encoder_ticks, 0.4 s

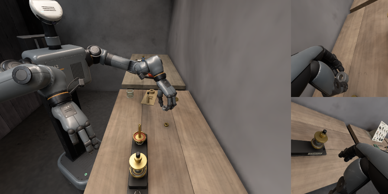R joints 50 76 -29 112 -116 86 -128, 548 -224 200, 0 0 -100, 98 -18 0, 96, tips 17 -13 122, 29 106 123, 6 107 125, -13 40 67. L joints 55 47 -38 98 50 -77 34, 682 147 170, 3 0 -100, -97 26 -2, 23, tips 16 -25 123, 25 -65 124, 6 -65 124, -13 -42 59. Torso joints 635. Base. Camera 890 -379 564, -45 72 -52, 84 54 2
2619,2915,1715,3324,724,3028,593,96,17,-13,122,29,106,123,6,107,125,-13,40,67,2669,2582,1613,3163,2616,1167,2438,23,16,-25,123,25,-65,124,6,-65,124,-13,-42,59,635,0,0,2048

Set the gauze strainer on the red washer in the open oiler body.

2618,2915,1716,3324,724,3027,593,96,17,-13,122,29,106,124,6,107,125,-13,40,67,2747,2496,1583,3190,2612,1099,2488,8,17,-32,122,25,-61,123,6,-63,124,-13,-42,59,635,0,0,2048
